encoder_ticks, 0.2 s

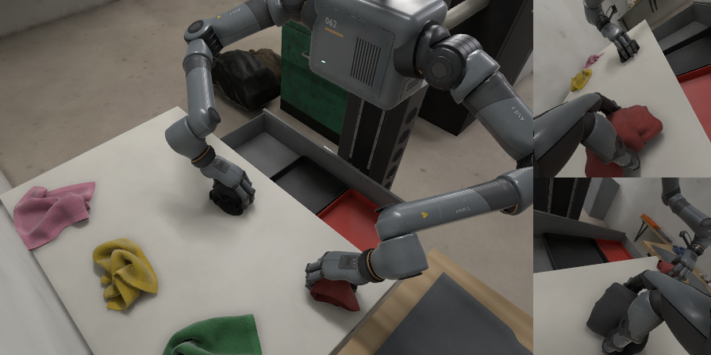R joints 49 49 -58 101 101 -71 -68, 476 -71 141, 0 0 -100, -47 88 0, 82, tips 17 -1 125, 28 96 126, 6 99 125, -17 95 121. L joints 4 71 -19 114 91 -55 -42, 474 295 142, 0 0 -100, -44 90 0, 72, tips 17 -6 126, 28 -93 127, 6 -97 125, -17 -95 121. Torso joints 637. Base. Camera 872 490 953, -46 -49 -74, -73 69 0
2601,2609,1383,3201,3195,1239,1273,82,17,-1,125,28,96,126,6,99,125,-17,95,121,2089,2861,1835,3349,3085,1424,1566,72,17,-6,126,28,-93,127,6,-97,125,-17,-95,121,637,0,0,2048

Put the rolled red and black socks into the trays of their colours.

2601,2609,1383,3201,3195,1239,1273,71,17,8,126,28,91,126,6,96,125,-17,94,121,2089,2861,1834,3349,3085,1424,1566,68,17,-9,126,28,-91,127,6,-95,125,-17,-93,121,637,0,0,2048
